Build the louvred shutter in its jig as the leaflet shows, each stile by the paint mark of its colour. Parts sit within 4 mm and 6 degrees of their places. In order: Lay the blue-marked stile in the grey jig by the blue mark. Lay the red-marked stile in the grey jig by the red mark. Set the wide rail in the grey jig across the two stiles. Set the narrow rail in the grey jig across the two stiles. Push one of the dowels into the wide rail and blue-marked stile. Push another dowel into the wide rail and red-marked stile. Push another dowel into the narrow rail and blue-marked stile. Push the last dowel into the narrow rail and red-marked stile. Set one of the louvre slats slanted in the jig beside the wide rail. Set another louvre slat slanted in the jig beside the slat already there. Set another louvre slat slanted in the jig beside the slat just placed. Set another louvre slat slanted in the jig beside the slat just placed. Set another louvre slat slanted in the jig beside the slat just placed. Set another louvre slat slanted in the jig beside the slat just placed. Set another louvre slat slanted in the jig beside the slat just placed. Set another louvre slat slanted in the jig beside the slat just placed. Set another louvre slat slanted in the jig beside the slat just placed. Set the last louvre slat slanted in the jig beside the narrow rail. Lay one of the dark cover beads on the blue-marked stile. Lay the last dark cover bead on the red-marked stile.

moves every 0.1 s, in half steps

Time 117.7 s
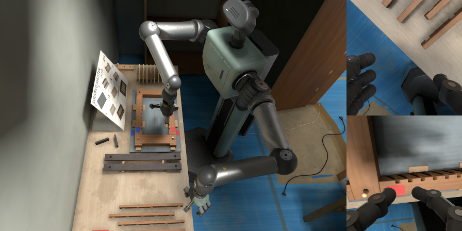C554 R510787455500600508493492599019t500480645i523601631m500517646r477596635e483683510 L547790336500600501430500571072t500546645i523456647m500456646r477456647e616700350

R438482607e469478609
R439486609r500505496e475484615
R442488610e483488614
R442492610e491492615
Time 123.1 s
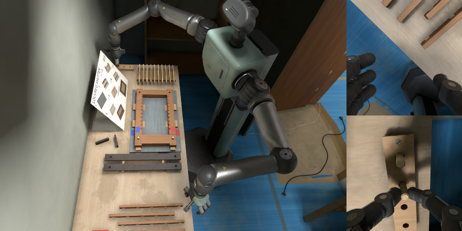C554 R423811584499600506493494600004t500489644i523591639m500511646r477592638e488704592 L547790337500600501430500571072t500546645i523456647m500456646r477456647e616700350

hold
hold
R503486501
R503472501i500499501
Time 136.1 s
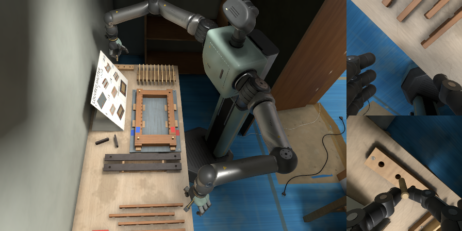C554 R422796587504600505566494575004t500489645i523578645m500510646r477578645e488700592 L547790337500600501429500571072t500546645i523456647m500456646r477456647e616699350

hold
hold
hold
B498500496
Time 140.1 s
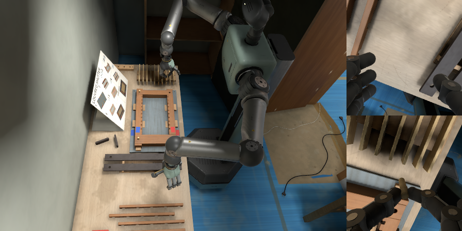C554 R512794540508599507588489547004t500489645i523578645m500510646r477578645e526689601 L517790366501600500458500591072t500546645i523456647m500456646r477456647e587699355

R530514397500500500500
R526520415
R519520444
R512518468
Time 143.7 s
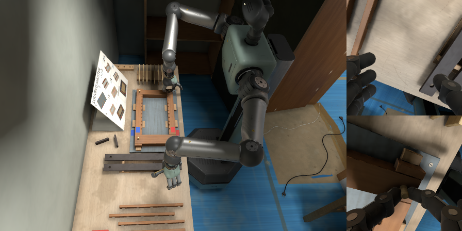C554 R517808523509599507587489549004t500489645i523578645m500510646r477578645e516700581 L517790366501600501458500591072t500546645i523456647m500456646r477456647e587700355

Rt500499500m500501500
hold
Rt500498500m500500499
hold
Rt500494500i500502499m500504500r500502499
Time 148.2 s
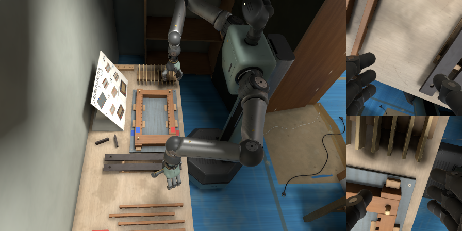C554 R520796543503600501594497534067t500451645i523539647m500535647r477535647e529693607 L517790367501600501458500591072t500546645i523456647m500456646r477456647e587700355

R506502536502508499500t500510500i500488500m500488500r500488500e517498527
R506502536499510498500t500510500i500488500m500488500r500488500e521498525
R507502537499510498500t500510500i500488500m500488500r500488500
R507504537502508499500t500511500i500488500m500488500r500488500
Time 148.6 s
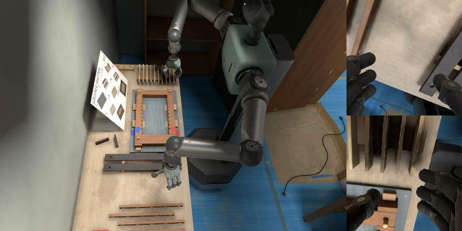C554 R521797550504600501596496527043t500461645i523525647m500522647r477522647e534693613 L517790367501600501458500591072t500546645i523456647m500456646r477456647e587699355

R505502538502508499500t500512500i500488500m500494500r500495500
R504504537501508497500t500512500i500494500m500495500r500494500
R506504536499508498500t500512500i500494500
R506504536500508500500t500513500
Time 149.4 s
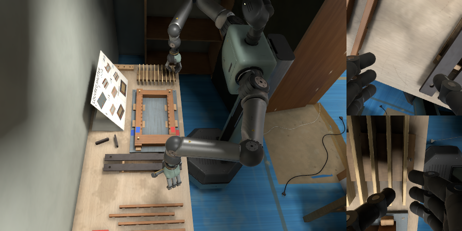C554 R523799565506600500599494516016t500480645i523514647m500514647r477513646e545696625 L517790367501600501458500591072t500546645i523456647m500456646r477456647e587699355

R506506536501508497500t500504499i500498499m500499499r500499500
R506506536502508499500t500508497i500496498m500496498r500496499
R506508536502510499500t500502500i500501500m500501500r500500501
R506510536500510500500
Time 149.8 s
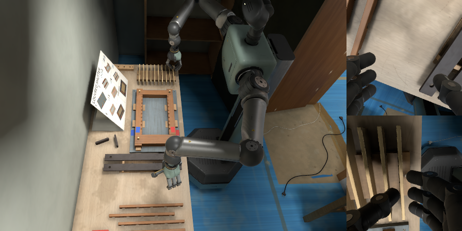C554 R524801573508600501599492509010t500485644i523512646m500513646r477512646e551698629 L517790367501600501458500591072t500546645i523456647m500456646r477456647e587699355

R507510533499508498500e522502515
R506512531499506498500i500501500
R504518528502506499500r500501500
R504522520502506499500
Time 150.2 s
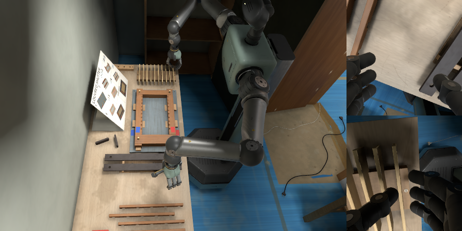C554 R524804579509600500600491504013t500483645i523514646m500515647r477514647e555699632 L517790367501600501458500591072t500546645i523456647m500456646r477456647e587699355

R505520513
R502514508500502500500
hold
hold
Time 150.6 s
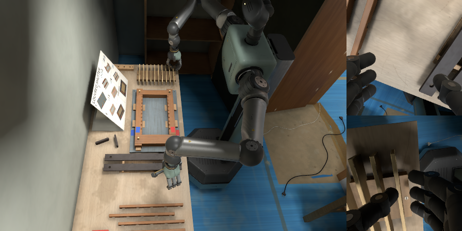C554 R524807580509600500600491502013t500483645i523514646m500515647r477514647e556700632 L517790367501600500458500591072t500546645i523456647m500456646r477456647e586699355

R503500501
hold
R501502502
R498508501500498500500
R498514501500496500500
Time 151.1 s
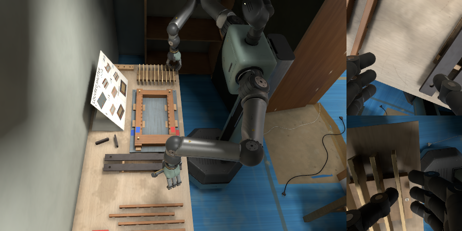C554 R524809581509600500599491504013t500483645i523514646m500515647r477514647e555701632 L517790367501600500458500591072t500546645i523456647m500456646r477456647e587699355

R497518504498496501500
R497520504
R497518504500498500500e495518498
R498512501t500503500i500497500m500496500r500496500
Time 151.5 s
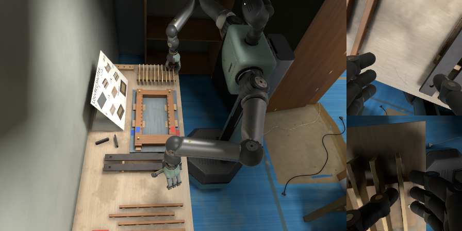C554 R523813581509600500599491505013t500484645i523514646m500515647r477514647e554703632 L517790367501600500458500591072t500546645i523456647m500456646r477456647e587700355

R498508501t500505500i500496500m500495500r500495500
R500504500i500496500m500495500r500495500
Rt500504500i500495500m500495500r500494500
Rt500505500i500495500m500495500r500494500
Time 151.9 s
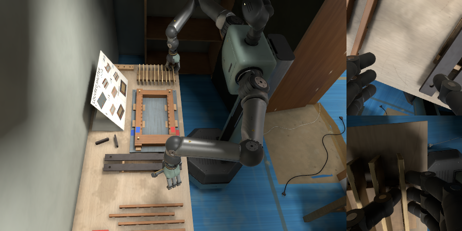C554 R523814581509600500599491506004t500488645i523510647m500509647r477509647e554704631 L517790367501600501458500591072t500546645i523456647m500456646r477456647e587700355

Rt500499500m500495500r500499500
Rt500501499i500499500m500499499r500498499
R501500502t500512494i500495497m500494497r500493496
Rt500523488i500491495m500490495r500488494
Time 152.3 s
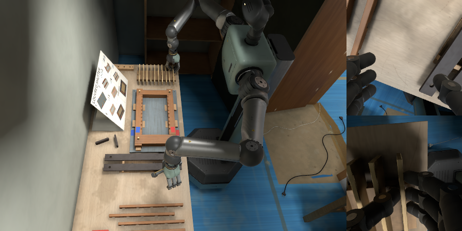C554 R523814581509600500599491506002t500488645i523508646m500508646r477507647e554704631 L517790367501600501458500591072t500546645i523456647m500456646r477456647e587700355

Rt500529483i500487493m500486493r500485493
Ri500487494m500486493r500485493
hold
Rt500526485i500486494
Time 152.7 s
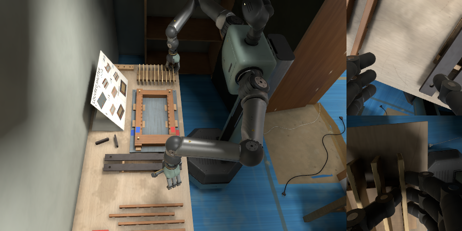C554 R523814581509600500599491506000t500490644i523508646m500507646r477507646e554704631 L517790367501600500458500591072t500546645i523456647m500456646r477456647e587700355

R502498499
hold
hold
hold
R503488501
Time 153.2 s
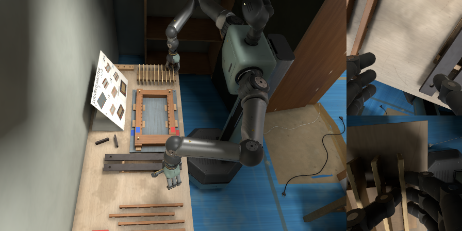C554 R523814581509600500599491506000t500490644i523508646m500507646r477507646e554704631 L517790367501600500458500591072t500546645i523456647m500456646r477456647e587700355

R502472499
R501454497500498500500
R499442494499496503500
R495430478498488505500
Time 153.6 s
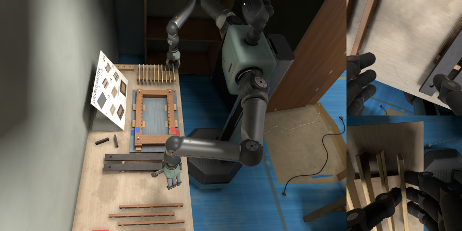C554 R523805580508600500599492507000t500490644i523508646m500507646r477507646e556701633 L517790367501600500458500591072t500546645i523456647m500456646r477456647e587700355

R490426457498480508500
R483432432497472511500
R475444413496466514500e446464461
R471458399494462515500e435466449
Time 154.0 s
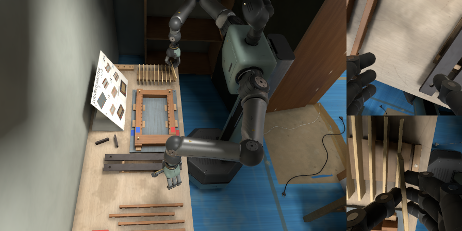C554 R519791566500600499596500527000t500490644i523508646m500507646r477507646e550695628 L517790367501600500458500591072t500546645i523456647m500456646r477456647e587700355

R470468393493460516500e435474445
R470476388490460515500e436482439
R469482387490460515500e438486438
R470490388489460513500e442492434
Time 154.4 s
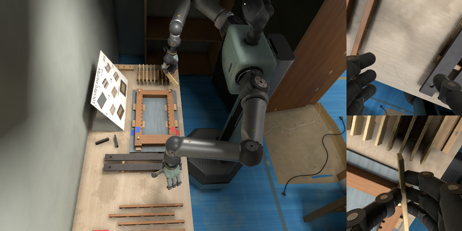C554 R512785542490599492583512554000t500490644i523508646m500507646r477507646e536690615 L517790367501600500458500591072t500546645i523456647m500456646r477456647e587699355

R470492388486460512500
R468494389486460512500
R468498389486462512500
R468502389485462510500
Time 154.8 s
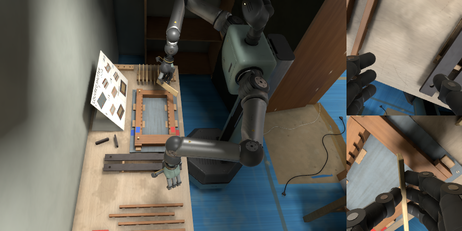C554 R504784517486597479563525574000t500490644i523508646m500507646r477507646e526691601 L517790366501600501458500591072t500546645i523456647m500456646r477456647e587699355

R469506391484460509500e466514439
R468508389482460508500e470518441
R468512389482460505500e470528439
R468518392482460505500e473530435
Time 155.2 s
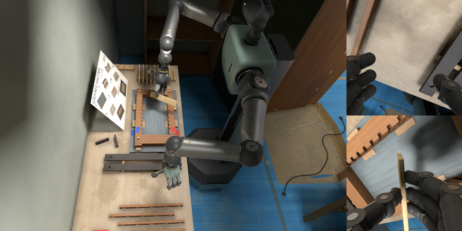C554 R497786492489593465537537585000t500490644i523508646m500507646r477507646e519695587 L517790366500600501458500591072t500546645i523456647m500456646r477456647e587699355

R468526392482460505500
R468534397481462503500
R470540400482462501500
R473548414484466500500
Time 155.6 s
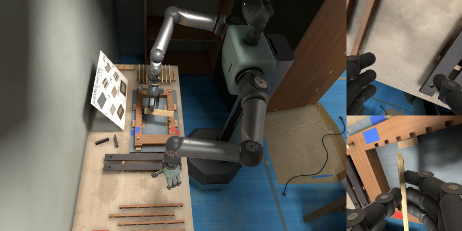C554 R490793469500588452510548587000t500490644i523508646m500507646r477507646e514703570 L517790366501600501458500591072t500546645i523456647m500456646r477456647e587700355

R479550429487472501500
R489544451489480501500
R496532472494488501500
R499516489
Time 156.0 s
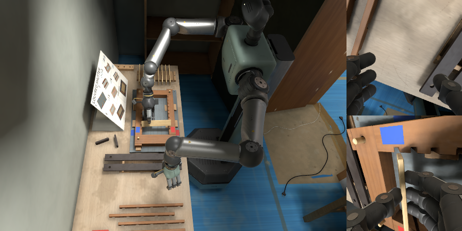C554 R487802456509584446496554584000t500490644i523508646m500507646r477507646e513711558 L517790366501600501458500591072t500546645i523456647m500456646r477456647e587700355

hold
hold
hold
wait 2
R502498503
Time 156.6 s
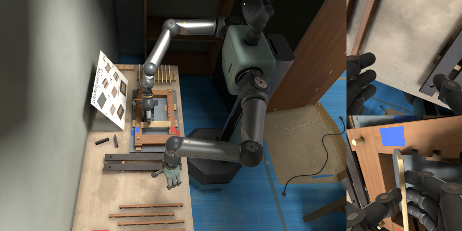C554 R487803456508584446496555584000t500490644i523508646m500507646r477507646e513712558 L517790366501600501458500591072t500546645i523456647m500456646r477456647e587700355

hold
hold
R504498503
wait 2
R500500500498496501500
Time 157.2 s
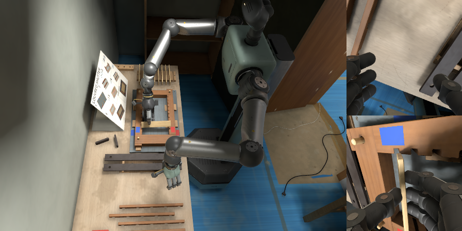C554 R487803456508584446496555584000t500490644i523508646m500507646r477507646e513712558 L517790366501600501458500591072t500546645i523456647m500456646r477456647e587700355

R499504498497494502500t500525485i500485493m500485493
R501506497
R503506496
R503504496
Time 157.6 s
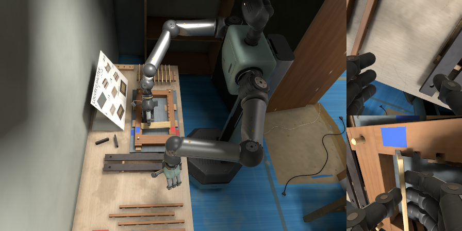C554 R487805455509583445493556583000t500490644i523508646m500507646r477507646e513713557 L517790366501600501458500591072t500546645i523456647m500456646r477456647e587700355

R499504498
R499504498
R499502498
R501502497499502503500
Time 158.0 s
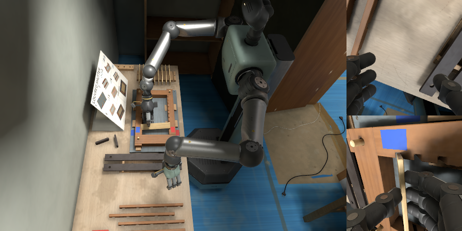C554 R486806454509583445493556583000t500490644i523508646m500507646r477507646e513714555 L517790366501600501458500591072t500546645i523456647m500456646r477456647e587700355

R503504496
R505504497499502503500
R505504497499502503500
R504506495500502504500
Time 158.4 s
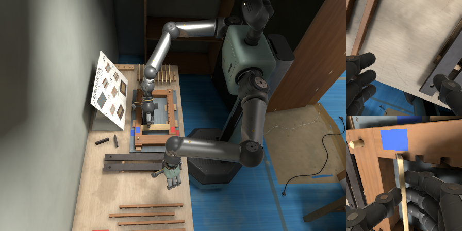C554 R487807453506583444493556583000t500490644i523508646m500507646r477507646e513715555 L517790366501600501458500591072t500546645i523456647m500456646r477456647e587700355

R506506494500502504500
R507506496499502503500
R504506495499504503500
R504506495
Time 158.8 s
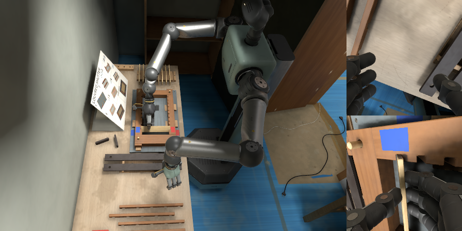C554 R487809451503583444494556583000t500490644i523508646m500507646r477507646e514716554 L517790366501600501458500591072t500546645i523456647m500456646r477456647e587700355

R503506494
R503506494
R502506495
R503506496
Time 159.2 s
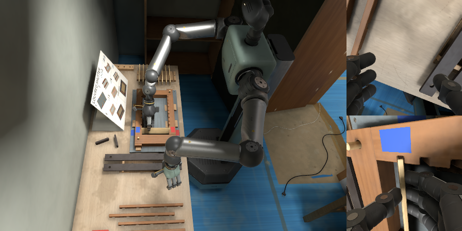C554 R487811449503583444494556583000t500490644i523508646m500507646r477507646e514717553 L517790366501600501458500591072t500546645i523456647m500456646r477456647e587700355

R503506496
R503506494
R503506494
R503504496
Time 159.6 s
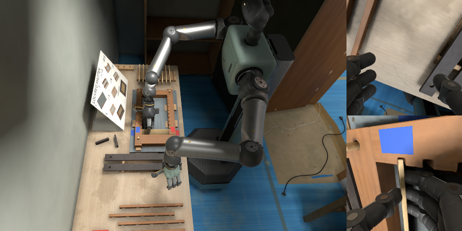C554 R487813448503583444494556583000t500490644i523508646m500507646r477507646e514719551 L517790366501600501458500591072t500546645i523456647m500456646r477456647e587700355

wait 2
Rt500518491i500489495m500489495r500489496
Rt500505498i500497499m500497499r500497499
Rt500499500i500501500m500501500r500501500
R503500501
Ri500501500m500501500r500501500
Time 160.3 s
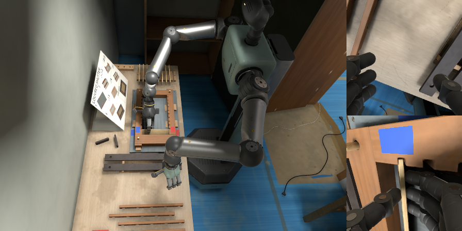C554 R487813448503583444494556583004t500488644i523509646m500509647r477509647e514719550 L517790367501600501458500591072t500546645i523456647m500456646r477456647e587700355

Rt500499500i500501500m500501500
Rt500497500i500503500m500503500r500503500
Rt500496499i500504499m500504499r500504499
Ri500503499m500503499
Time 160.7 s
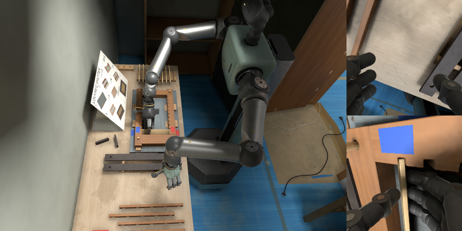C554 R488813448503583444494556583009t500485644i523512646m500512646r477512646e514719550 L517790366501600501458500591072t500546645i523456647m500456646r477456647e587700355

Rt500499500i500502500m500503500r500503500
Ri500502501
Rt500500501
R500496504r500501500
R500488512
R501476522
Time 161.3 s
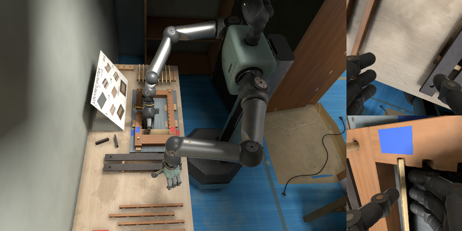C554 R487812448503583444494556583012t500484645i523514647m500514646r477514646e514718551 L517790366501600501458500591072t500546645i523456647m500456646r477456647e587700355

R504464541503504501500
R510456559504512500500
R516454578509520500500
R523458595512528498500
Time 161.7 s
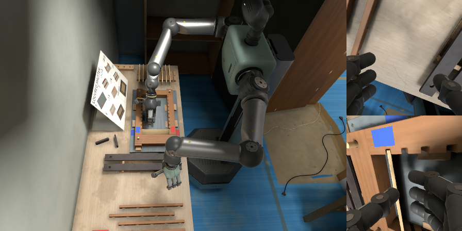C554 R489804460498585447501553585012t500484645i523514647m500514646r477514646e513712564 L517790367501600501458500591072t500546645i523456647m500456646r477456647e587700355

R527466606515536498500e508460576
R528478612517540497500e512466571
R530484616518542495500e515472567
R531490618517544493500e519476563
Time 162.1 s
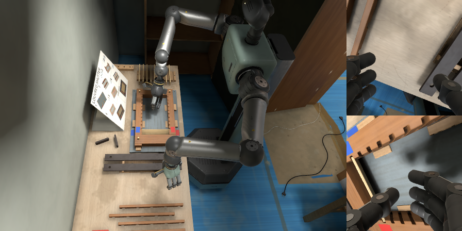C554 R494799484487591460528542586012t500484645i523514647m500514646r477514646e516704581 L517790367501600501458500591072t500546645i523456647m500456646r477456647e587699355

R530490616517542493500t500499500
R531494618517542490500
R529496619517542489500
R529498619514542488500
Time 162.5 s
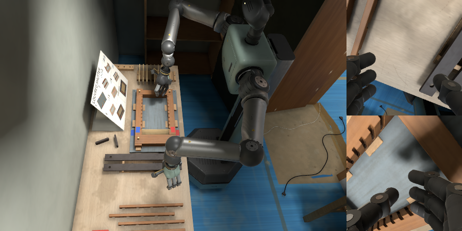C554 R500797510483596476556530577012t500484645i523514647m500514646r477514646e521700595 L517790367501600501458500591072t500546645i523456647m500456646r477456647e587699355

R529500619514542488500
R529500619515542485500e533486551
R530502616512542484500e537488550
R528502617512542484500
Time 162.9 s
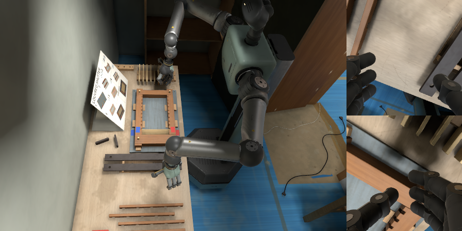C554 R506798535487599490580516557013t500484645i523514647m500514646r477514646e530698609 L517790367501600501458500591072t500546645i523456647m500456646r477456647e587700355

R528504617510542485500
R528510617509542483500
R528514617508542482500
R526518613505542481500e556506551
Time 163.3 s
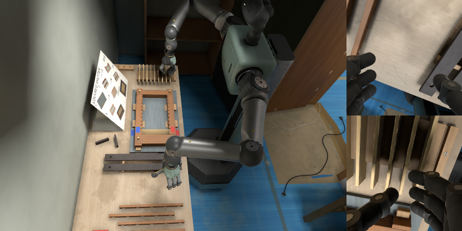C554 R512800561498600499596502529013t500484645i523514647m500514646r477514646e542699622 L517790367500600501458500591072t500546645i523456647m500456646r477456647e587700355

R524526601503538485500
R521532582502530487500
R515532556503520489500
R509524532502512495500
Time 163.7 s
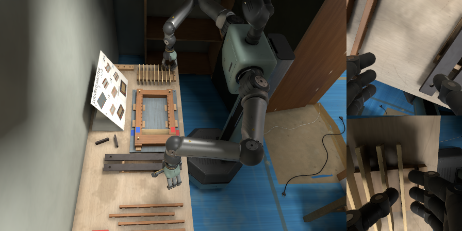C554 R516806579508600500599492506013t500484645i523514647m500514646r477514646e552702630 L517790367501600500458500591072t500546645i523456647m500456646r477456647e586699355

R505512513
R502502503
hold
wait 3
R502500499
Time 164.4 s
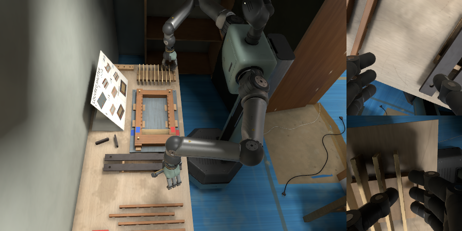C554 R517808580509600500600491504013t500484645i523514647m500514646r477514646e552703630 L517790367501600501458500591072t500546645i523456647m500456646r477456647e586699355

hold
hold
R500500500
R501506502
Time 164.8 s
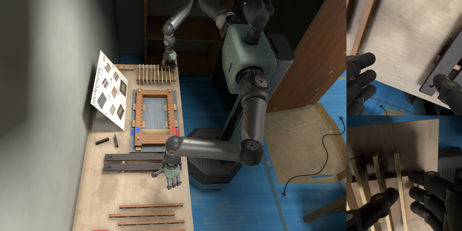C554 R517808580509600500600491504013t500484645i523514647m500514646r477514646e552703630 L517790367501600501458500591072t500546645i523456647m500456646r477456647e586699355

R499514503500498500500
R499520503
R499520503500498500500t500501500i500498500m500499500r500499500
R499516503t500504500i500495500m500496500r500495500
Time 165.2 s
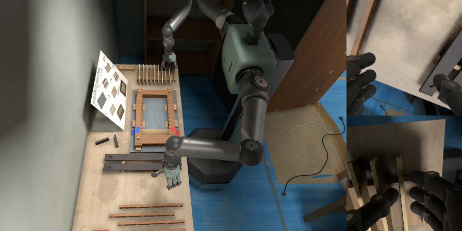C554 R516813581509600500599491506012t500484645i523514647m500514646r477514646e551704629 L517790367501600501458500591072t500546645i523456647m500456646r477456647e586699355

R498510501
Rt500504500i500495500m500495500r500495500
Rt500503501i500495500m500495500r500495500
Rt500499501i500495500m500495500r500495500
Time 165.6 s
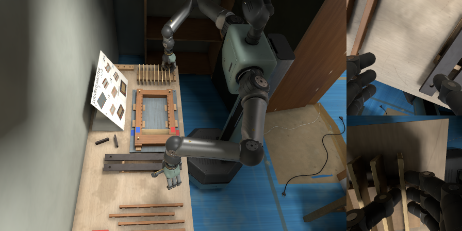C554 R516813580509600500599491506003t500488645i523509647m500509647r477509647e550705629 L517790367501600501458500591072t500546645i523456647m500456646r477456647e586699355

Rt500499500i500499500m500499500r500499500
Rt500511495i500495497m500495497r500495497
Rt500521488i500490494m500491495r500490495
Rt500528483i500485492m500487493r500486493
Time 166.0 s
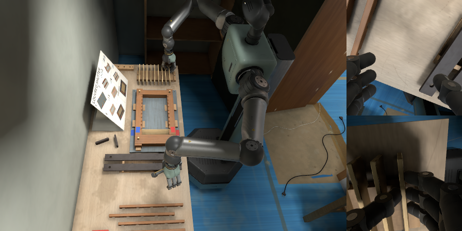C554 R516814580509600500599491506001t500489644i523508646m500508646r477508646e550705629 L517790367501600501458500591072t500546645i523456647m500456646r477456647e586699355

Rt500526484i500486493
Rt500525485m500486494
hold
hold
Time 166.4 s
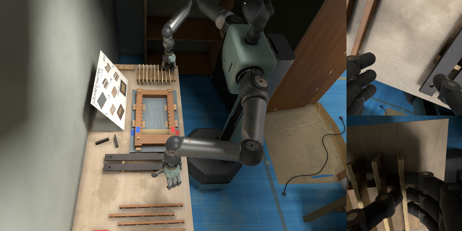C554 R516814580509600500599491506000t500490643i523508646m500508646r477508646e550705629 L517790367501600501458500591072t500546645i523456647m500456646r477456647e586699355

R501488502
R502472499
R501454497500498500500
R498442492501494502500
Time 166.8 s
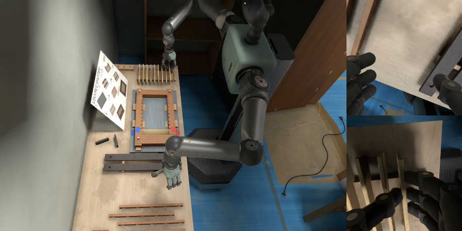C554 R515807580509600500599491507000t500490643i523508646m500508646r477508646e552703630 L517790367501600500458500591072t500546645i523456647m500456646r477456647e586699355

R494434473498486505500e493468492
R489434451498478508500e484470488
R483444425496470514500e467474473
R480458406494462515500e454478462
